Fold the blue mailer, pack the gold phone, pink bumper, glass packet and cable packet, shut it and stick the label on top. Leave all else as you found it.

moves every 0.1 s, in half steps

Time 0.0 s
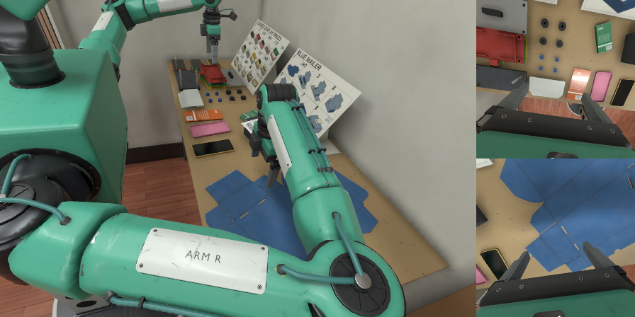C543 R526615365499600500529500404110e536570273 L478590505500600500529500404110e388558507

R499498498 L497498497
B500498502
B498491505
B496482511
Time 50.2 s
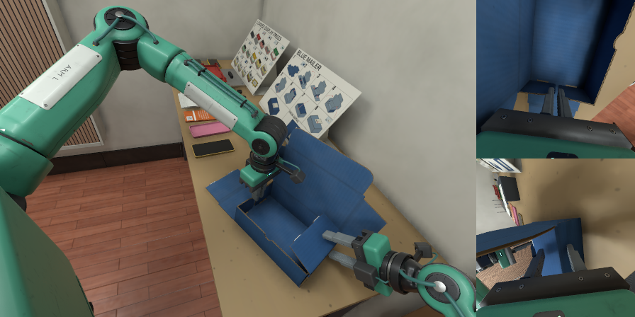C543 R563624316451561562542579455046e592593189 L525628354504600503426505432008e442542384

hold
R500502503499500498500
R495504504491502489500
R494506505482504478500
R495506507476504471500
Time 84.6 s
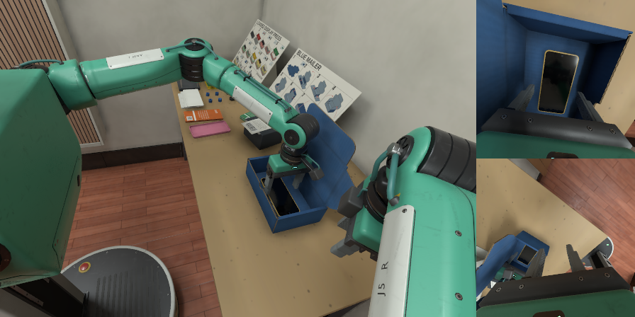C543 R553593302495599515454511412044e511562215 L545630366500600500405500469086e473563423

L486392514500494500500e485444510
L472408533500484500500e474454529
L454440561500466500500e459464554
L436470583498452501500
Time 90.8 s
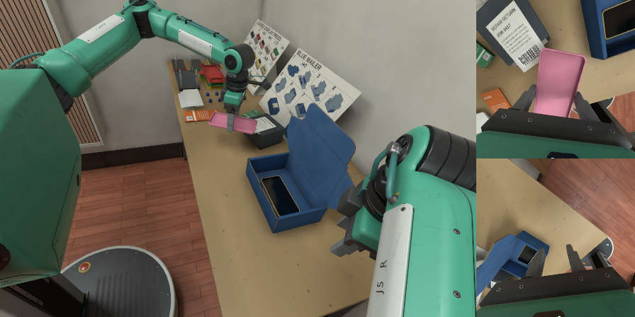C543 R553592302495599515454511412044e511562215 L507612415499600500475500403076e428549463

L566502410499552498500
L567502412499552498500e592500438
L567502412500552497500e588502434
L566502410500552497500e586506428
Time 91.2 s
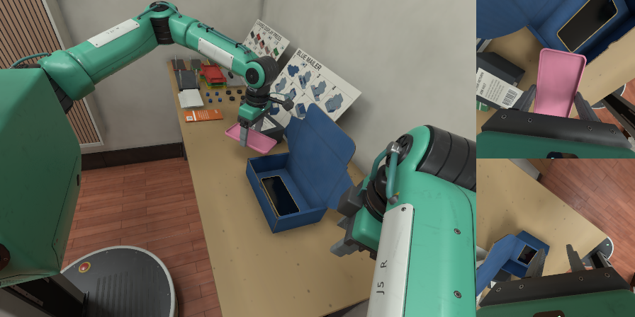C543 R553592302495599515454511412044e511562215 L521613397499600500440500420076e447549451

L567504412499550498500e580510424
L567502412499550498500
L566502413499552498500
L563508416500552497500
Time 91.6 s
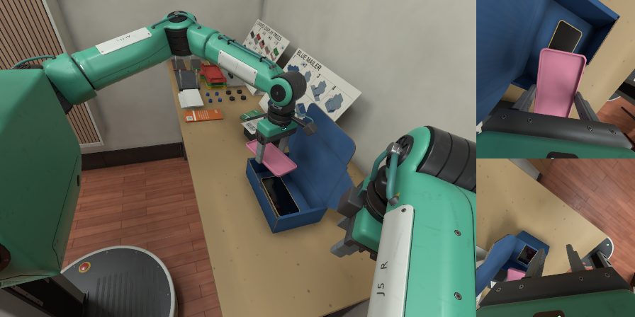C543 R553592302495599515454511412044e511562215 L536614378499600500415499447076e463551435

L554530427500542497500e556532426
L541556446500530497500e545540441
L521580472499516498500e529548466
L505590493499506498500e516548487
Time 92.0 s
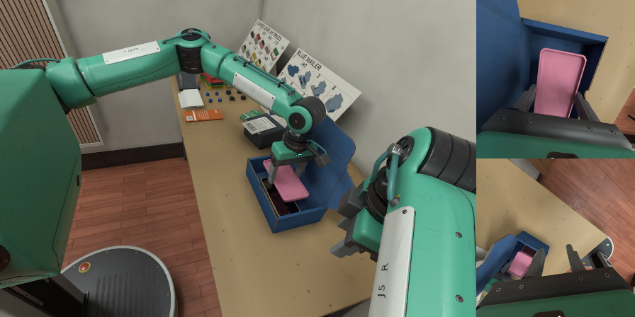C543 R553593302495599515454511412044e511562215 L545624366499600500405499469076e472558422

L498576504
L495550504
L497534503
L496528501500500500515
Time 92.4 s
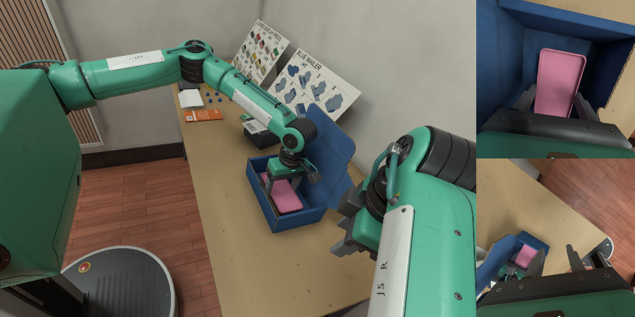C543 R553592302495599515454511412044e511562215 L545637366500600500405500469076e473565422

L498514501
hold
hold
L496498501
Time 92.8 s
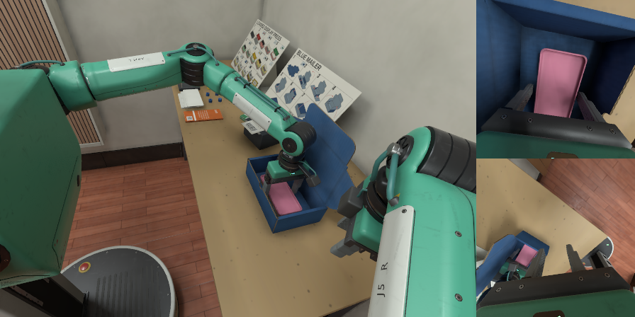C543 R553592302495599515454511412044e511562215 L545639366500600500405500469091e473566422

hold
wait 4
L497498503
hold
hold
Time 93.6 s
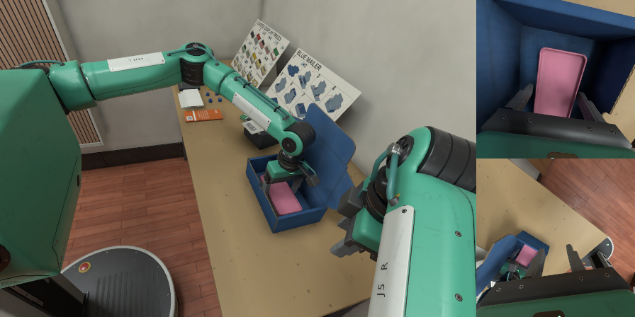C543 R553593302495599515454511412044e511562215 L545639367500600500405500469091e473566423

hold
L498478501
L498454501
L498420501e494462499
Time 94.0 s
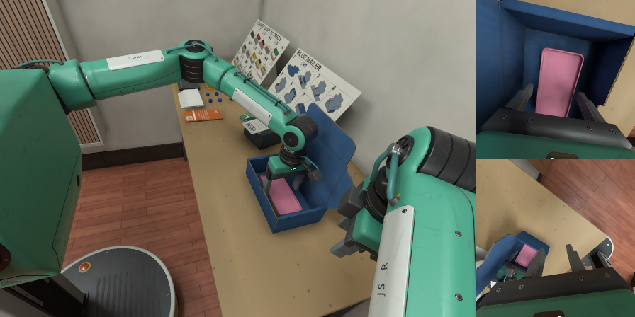C543 R553593302495599515454511412044e511562215 L545634367500600500405500469091e473564423

L495402507500498500511e492446499
L483400524500492500500
L468418546500482500500
L451448573500472500500
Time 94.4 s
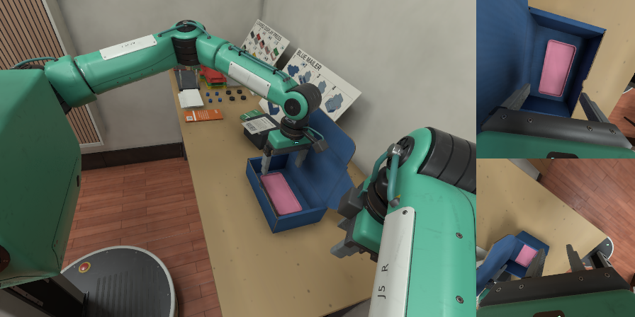C543 R553593302495599515454511412044e511562215 L541615373500600500408500461102e468554427

L438478589501466502500e442482575
L433492595501462502500e435486579
L434494593500462500500e432492575
L434494593500462500500e428498574
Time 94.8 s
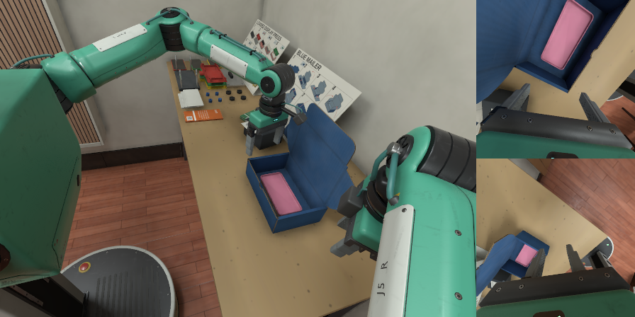C543 R553592302495599515454511412044e511562215 L528613392501600500422501438102e454550444

L432496594500462503500e426500568
L434494593500462503500e424500562
L434494593501462502500e421506559
L432494594501460502500e418506554
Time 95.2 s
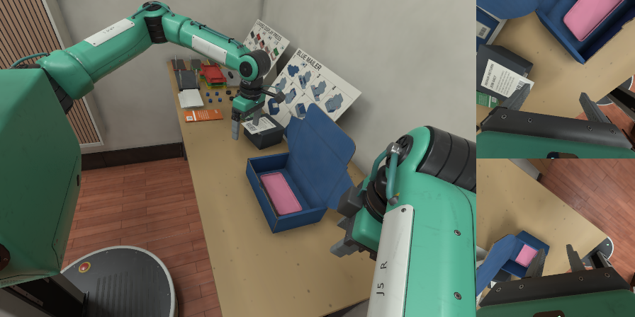C543 R553593302495599515454511412044e511562215 L514612411500600500442500419102e437550458

L434494593500460500500e418508548
L435496591500462500500e417510544
L435496591501460502500e416512540
L434496593501458502500e417516534
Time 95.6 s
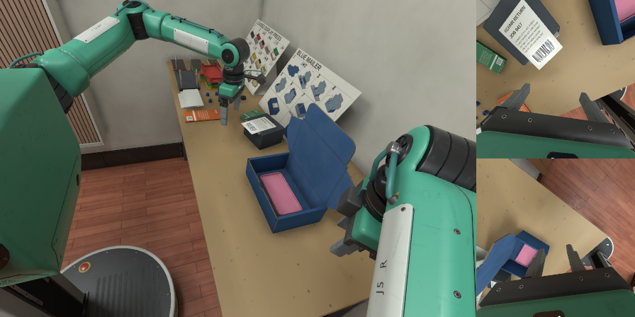C543 R553592302495599515454511412044e511562215 L501612431500600500468500405102e418552468

L435496591500458500500e416518530
L435498591500458500500e419520524
L435498594501458502500e417522521
L435500594501456502500e423524516
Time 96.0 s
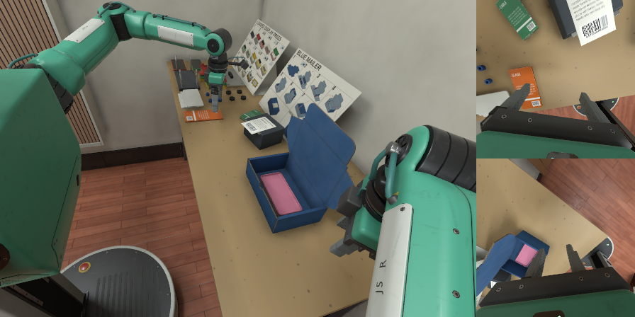C543 R553592302495599515454511412044e511562215 L487612450500600500498500400102e399556474

L437506590501458502500
L438522586500462500500
L445544578500470500500
L452570565501478502500
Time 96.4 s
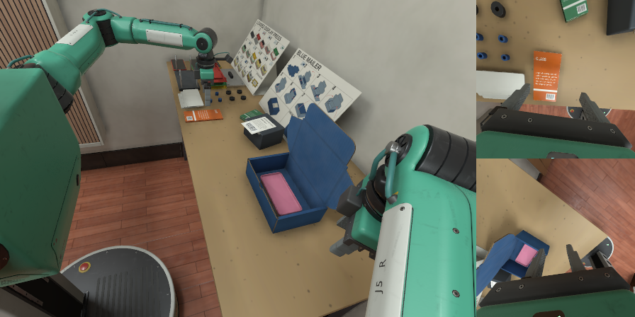C543 R553592302495599515454511412044e511562215 L475619468500600499523499403102e384563476

L464582547501484502500
L480578526
L493560508
L499534498502500499500
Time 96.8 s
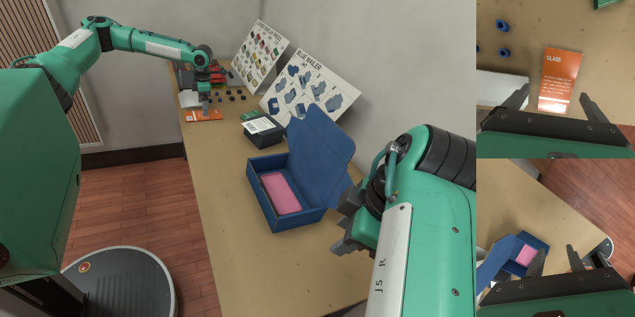C543 R553592302495599515454511412044e511562215 L472634473499600500528500404102e379568477

Le507494499
hold
hold
hold
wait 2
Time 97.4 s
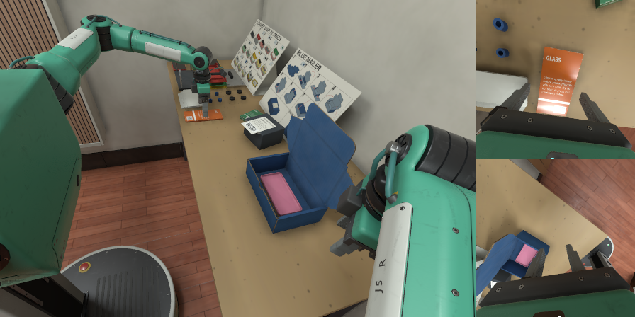C543 R553592302495599515454511412044e511562215 L471635473500600500529500404102e379568477

L499498496
hold
L499496496
hold
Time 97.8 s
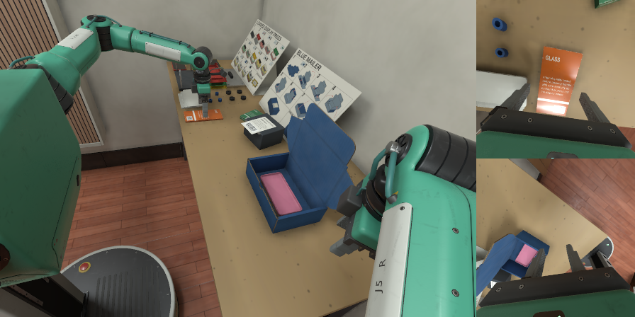C543 R553592302495599515454511412044e511562215 L472634472500600500529500404102e379568477

hold
L499498498
L500506497
L501518494
L501524494
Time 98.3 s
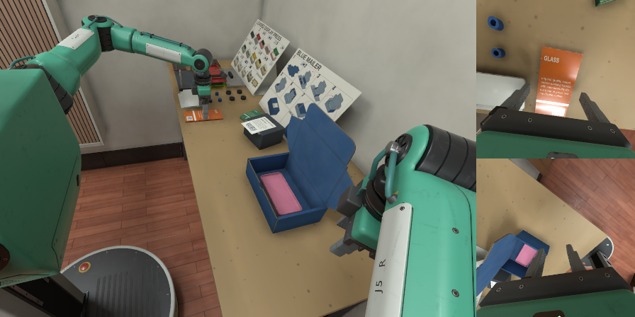C543 R553592302495599515454511412044e511562215 L472637472500600500529500404102e380568477

L499524496
L499522498
L496522498
L499516498
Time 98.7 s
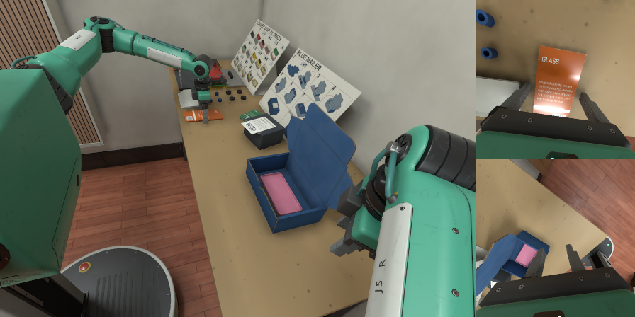C543 R553592302495599515454511412044e511562215 L472642472500600500529500404102e381569477

L499508498
L499502498
hold
L499502498499500498460
L499502498499500498460
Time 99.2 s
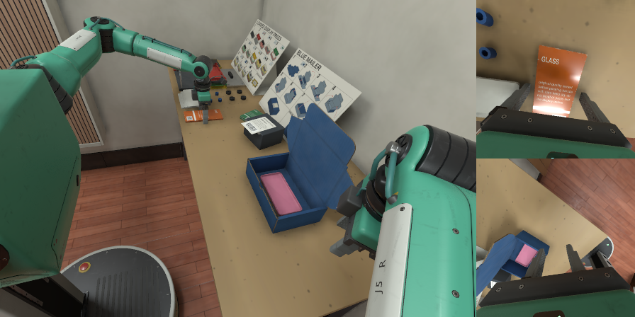C543 R553592302495599515454511412044e511562216 L472642472500600501529501404099e381569477

L499502498497502500460
L499502498497502500460
L499502498498500501490
L499502498500500500490
